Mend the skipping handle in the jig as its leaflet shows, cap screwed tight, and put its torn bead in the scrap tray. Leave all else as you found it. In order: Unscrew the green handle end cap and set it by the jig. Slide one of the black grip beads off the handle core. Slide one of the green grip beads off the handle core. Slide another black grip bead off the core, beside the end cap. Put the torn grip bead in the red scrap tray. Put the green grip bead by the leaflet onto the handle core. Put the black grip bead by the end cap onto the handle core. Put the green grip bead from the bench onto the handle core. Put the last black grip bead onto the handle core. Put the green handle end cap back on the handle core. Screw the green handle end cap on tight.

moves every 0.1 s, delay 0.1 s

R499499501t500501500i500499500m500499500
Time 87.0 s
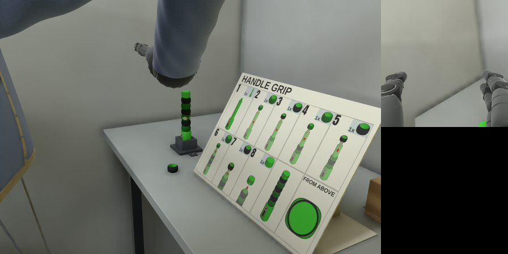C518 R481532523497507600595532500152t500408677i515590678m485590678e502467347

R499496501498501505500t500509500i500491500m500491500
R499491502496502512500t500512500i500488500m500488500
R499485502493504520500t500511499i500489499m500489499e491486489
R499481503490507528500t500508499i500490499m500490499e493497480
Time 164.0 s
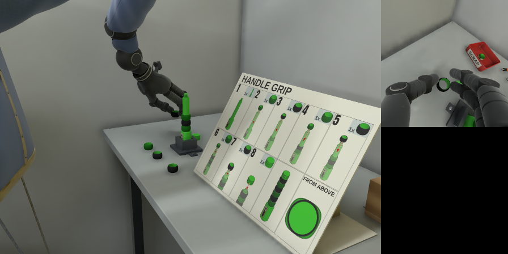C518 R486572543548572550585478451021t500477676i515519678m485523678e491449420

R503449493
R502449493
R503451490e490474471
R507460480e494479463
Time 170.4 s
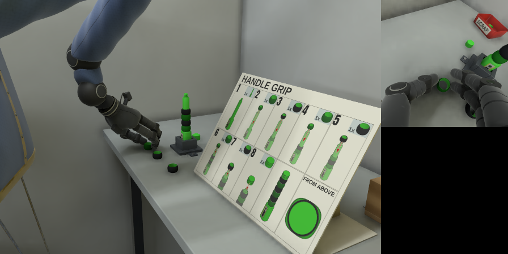C518 R465596517548571551584478451023t500477676i515521677m485524678e491457432

R503457499e496468470
R505452500m500497499e495466464
R506449501e495468461
R507449501e495470459
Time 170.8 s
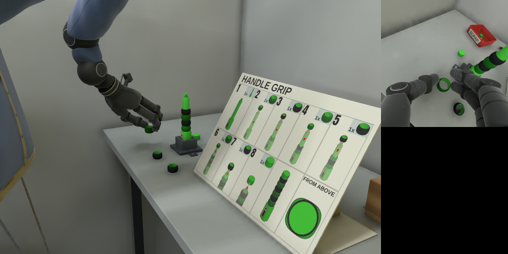C518 R467577517548571551584478451022t500478676i515520677m485524678e488443419

R507449501e494472460
R507450501e492474461
R507450501e491475462
R510452501e494481462
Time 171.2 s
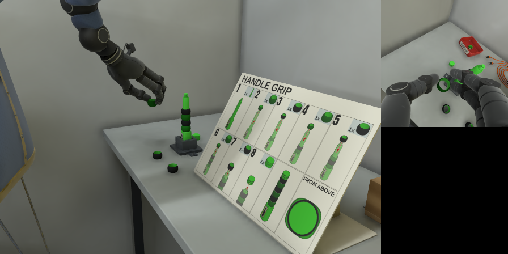C518 R470555517548571551584478451022t500478676i515520677m485524677e483430403

R522461500e501492459
R534474499e509504460
R542492500e518518466
R543508500e523526474
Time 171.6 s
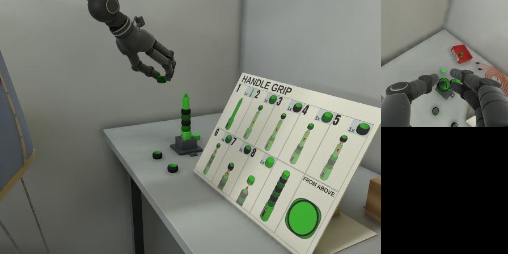C518 R481541516548572550584478451022t500478676i515520677m485524677e485430387

R535517500e521526483
R522516500
R509509500
R501502501
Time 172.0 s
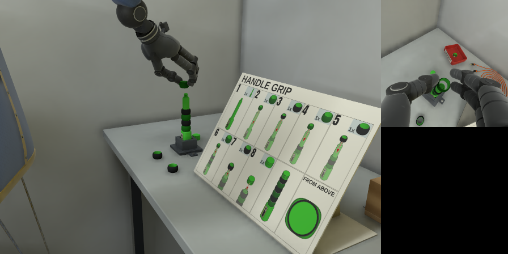C518 R495547516548572550584478451022t500478676i515520677m485524677e491438383

hold
hold
hold
hold
hold
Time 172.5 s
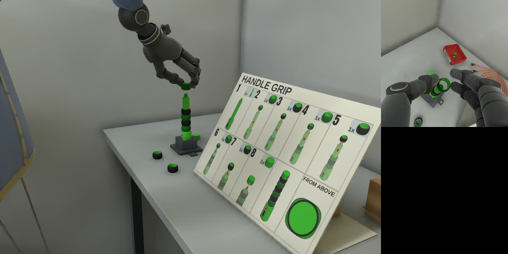C518 R495548516548571551584478451022t500478676i515520677m485524677e491438383

hold
R498509502
R498518502
R499523502
R499522501
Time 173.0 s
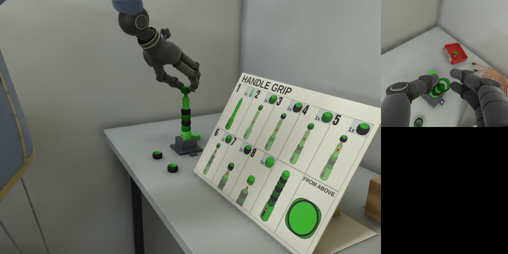C518 R495553516548572550584478451022t500478676i515520677m485524677e494442386

R499522501
R499520500500499500500m500498500e508515504
R498512501500498500500t500501500m500499500
R499503501500497500500t500499500i500501500m500501500
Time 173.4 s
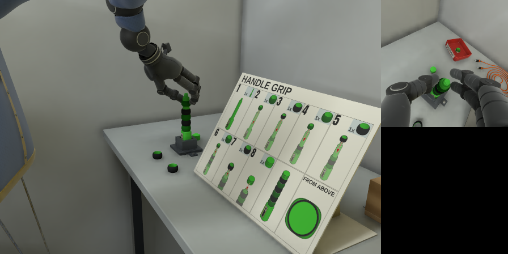C518 R495562516548572551585478452022t500478676i515520677m485524678e497447388

R499499500500497500500t500497500i500503500m500502500
Rt500496500i500504500m500503500
Rt500495500i500505500m500504500
Rt500495500i500506501
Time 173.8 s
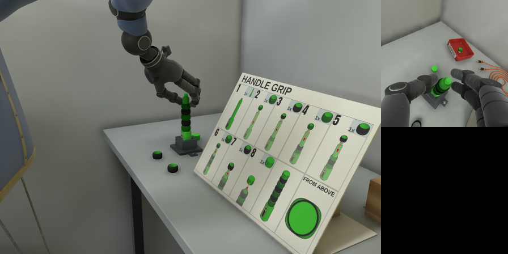C518 R495562516546571553586478454028t500474676i515523677m485527678e498449386

Rt500496500
R499493501
R499479501i500502500
R497466499i500501500
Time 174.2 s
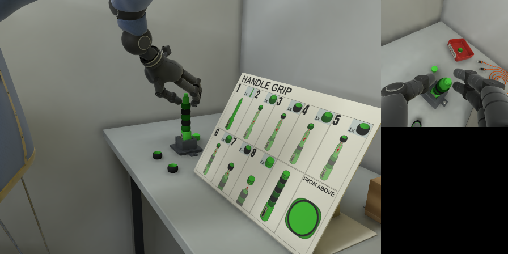C518 R495561516546571553586478454036t500470676i515528678m485529678e497446384

R492462496
R484471489499501500500e485476488
R472490480e487481493
R468511477e495493501
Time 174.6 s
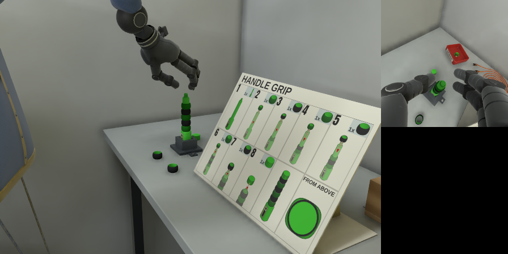C518 R490547512547572552586478454037t500470676i515529678m485529678e490436380

R474530481499501500500e505507512
R481543487499501501500e511518521
R484549490499501501500e514524525
R484548490e514526527
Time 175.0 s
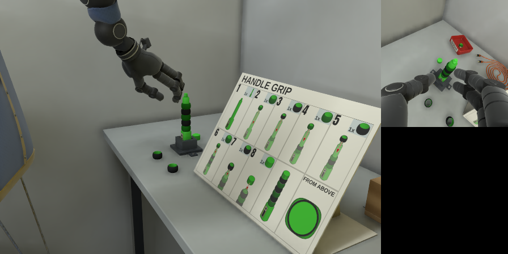C518 R480562504547572551585478453037t500470676i515529678m485529678e493442388

R484546490500501500500e513527528
R486540490
R490531493499501500500
R493519496
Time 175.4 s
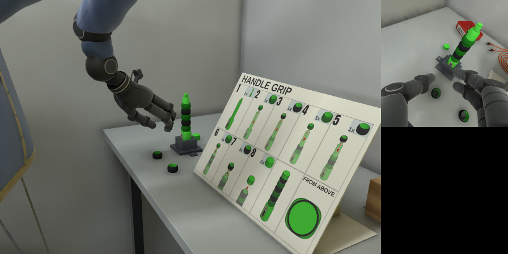C518 R475581500547572551585478452037t500470676i515529678m485529678e498452399

R496508499
hold
hold
hold
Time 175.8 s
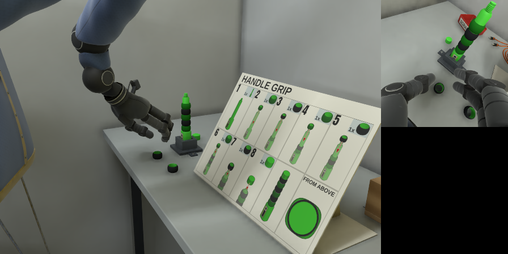C518 R473584499547573550585478452037t500470676i515529678m485529678e498453401

R499509501t500501500i500499500m500499500
R499519501t500503499i500497499m500497499
R498523501t500501500i500499500m500499500
R498521501t500503500i500498500m500498500
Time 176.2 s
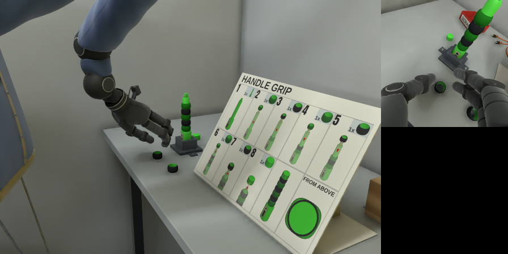C518 R473591499547573550585478452033t500471676i515527677m485528677e501460404

R498516500t500503501i500497501m500496501e506516504
R499512500t500504500i500496500e505512501
R499506501t500504500i500496500m500495500
Rt500502500i500499500m500499500
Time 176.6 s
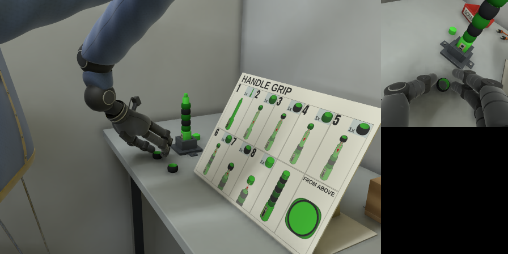C518 R473597499547573550585478452026t500475676i515524678m485524678e502464407

Rt500503499i500498499m500497499
Rt500503499i500498499
R499497501i500497499m500496499
R500485501i500498500
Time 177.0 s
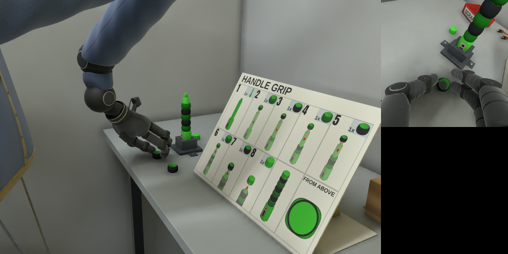C518 R473596499547573550585478452023t500477676i515522677m485523678e502464407

R500471502
R503459504
R506454507e488467472
R509452509e487467470
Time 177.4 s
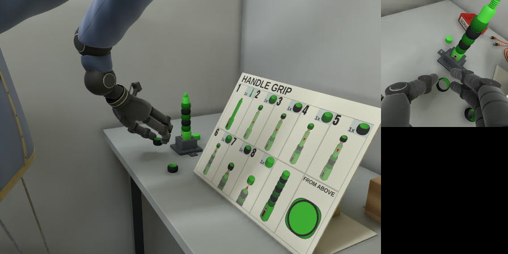C518 R475581500548573550585478451023t500477676i515521677m485523678e498451399

R510452509e488471469
R510452509e488474469
R510453509e488477471
R511453510e488480473
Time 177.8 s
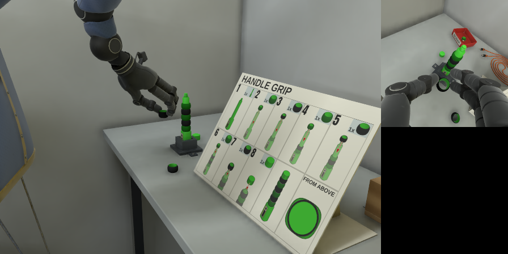C518 R480560504547573550585478451023t500477676i515520677m485523678e491438388

R513455513e490484476
R520466519e496494483
R527480524e504505493
R528495523e509513500
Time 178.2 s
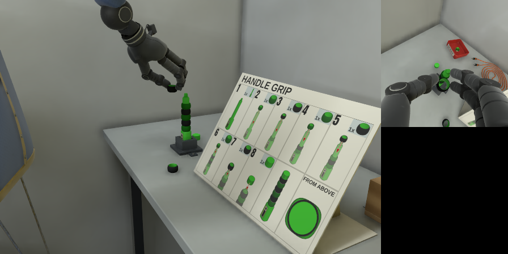C518 R489546511547573550585478452023t500477676i515520677m485523678e489434382

R523505519
R511506511
hold
R498499500
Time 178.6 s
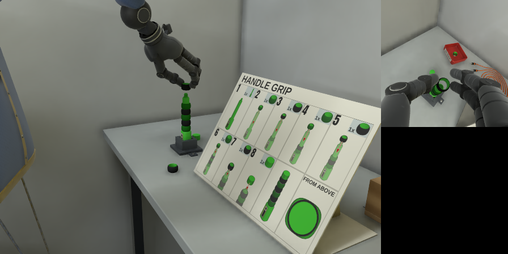C518 R495548516547573550585478452023t500477676i515520677m485523678e491438383

hold
R499501501
R499507501
R499513501
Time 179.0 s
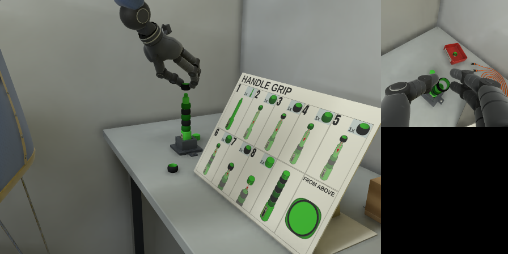C518 R495549516547573550585478451023t500477676i515520677m485523678e492439384

R499516501
R498516501
R498514501
R498512501m500497499
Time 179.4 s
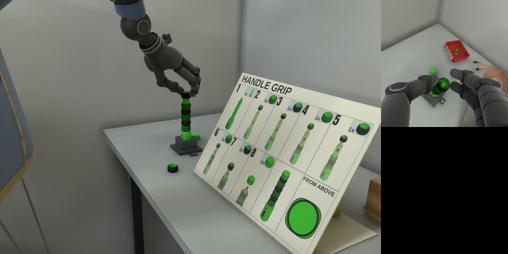C518 R495556516547573550585478452023t500477676i515520677m485523678e494443386

R499507500500498500500t500501500m500499500
R499502500500497500500t500499500i500501500m500501500
R500499500500498500500t500498500i500503500m500502500
Rt500496500i500504500m500504500
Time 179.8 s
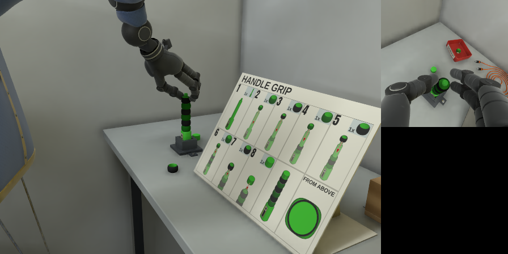C518 R495558516546573551586478454025t500475676i515521677m485524678e496445384

Rt500495500i500505500m500505500
Ri500506500
Rt500497500i500505501
R499492501
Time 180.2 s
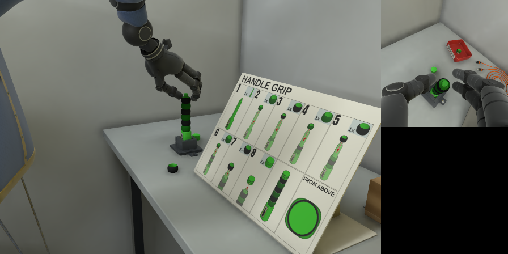C518 R495558516546573551586478454035t500471676i515528677m485529678e496446384

R499478501m500501500e493487491
R501470508497499502500t500501500i500499500m500498500e489482496
R506475523492499506500t500504499i500497499m500496499e491487512
R510489532489499509500t500501500i500499500m500499500e496497528
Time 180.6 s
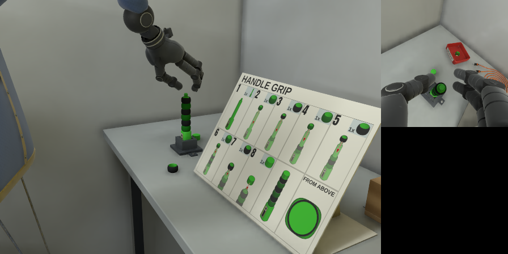C518 R496548520542577548587480456034t500471676i515528678m485528678e492439385

R511509532486498511500t500503499i500497499m500497499e501506537
R509524526486498512500t500499501i500500501m500501500
R506534519486499511500
R505539515486499511500
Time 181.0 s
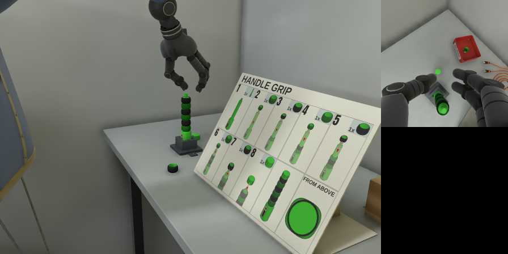C518 R501558530527591531591487461033t500472676i515527678m485527678e493444403

R504540515485498511500
R505541515485498511500
R504541515486499511500
R504538513487499510500
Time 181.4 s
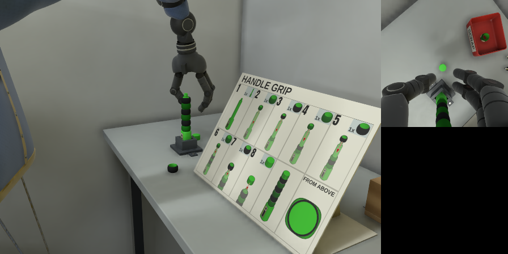C518 R503576536509599511594495466034t500471677i515527679m485527678e493455423

R503529511490499508500
R501518507493499505500
R500507503
R500500500499500500500
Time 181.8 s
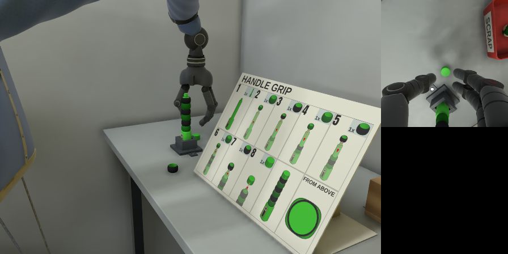C518 R504585539500600500594500467034t500471677i515527679m485527678e491462436

hold
R499499499
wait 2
R500499499
hold
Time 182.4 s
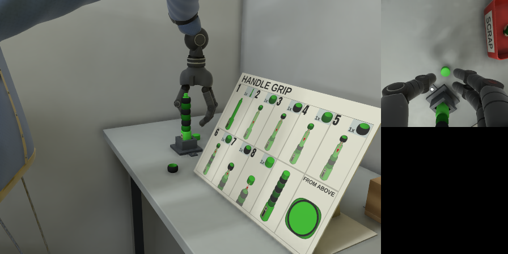C518 R504585539500600500594500467034t500471677i515527679m485527678e491462436

R499499499
hold
hold
R499509500t500502500i500498500m500498501
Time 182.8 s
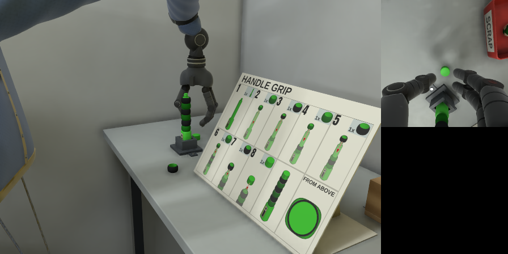C518 R504585539500600500594500467034t500471677i515527679m485527678e491462436

R498519500t500503499i500497499m500499500
R498522500t500502500i500499500m500498500
R499520500t500504500i500495500m500496500
R499516500t500504500i500495500m500495500
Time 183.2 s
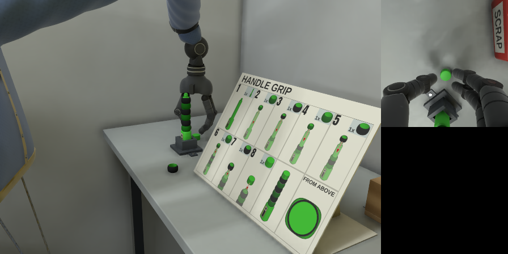C518 R504594539500600500594500467029t500474676i515525678m485525678e493467438

R499512499t500505500i500494500m500495500
R499505499t500505500i500494500m500495500
Rt500504500i500495500m500495500
Rt500499500i500499500m500499500
